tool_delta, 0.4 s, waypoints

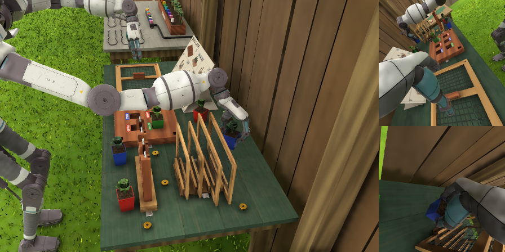R 211 825 1104, -11 97 -20, 88 0 -48, 48, tips 22 21 153, 33 90 154, 9 90 155. L -301 764 1808, 0 100 0, -37 0 93, 119, tips 22 14 152, 30 -130 154, 6 -130 154. Base. Camera 939, 2 58 82, 100 -3 0

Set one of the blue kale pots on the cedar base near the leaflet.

R519439398500500500485t501510499i499495500m500495499 L500500500 B500500500
